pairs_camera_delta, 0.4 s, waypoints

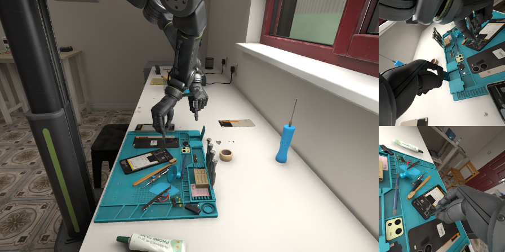R -86 15 732, -3 91 42, -71 27 -65, 3, tips 12 32 105, 20 47 105, 5 47 105, -8 35 52, -18 33 47. L 19 -51 850, -8 89 44, -38 -43 82, 0, tips 28 -65 79, 24 -89 104, 5 -33 54, -8 -32 49, -18 -31 46. Base. Camera 1180, 2 -89 -45

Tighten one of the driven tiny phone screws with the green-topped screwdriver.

R: position x=+0 y=+0 z=+0 grip=-3 thumb thumb_x=+0 thumb_y=+4 thumb_z=-1 index index_x=+0 index_y=-2 index_z=-1 middle middle_x=+0 middle_y=-1 middle_z=-1 ring ring_x=+0 ring_y=+0 ring_z=+0 little little_x=+0 little_y=+0 little_z=+0 | L: position x=+0 y=+0 z=+0 thumb thumb_x=+0 thumb_y=+0 thumb_z=+0 index index_x=+0 index_y=-3 index_z=-2 middle middle_x=+0 middle_y=+0 middle_z=+0 ring ring_x=+0 ring_y=+0 ring_z=+0 little little_x=+0 little_y=+0 little_z=+0 | base forward=+0 left=+0 turn_left=+0.0
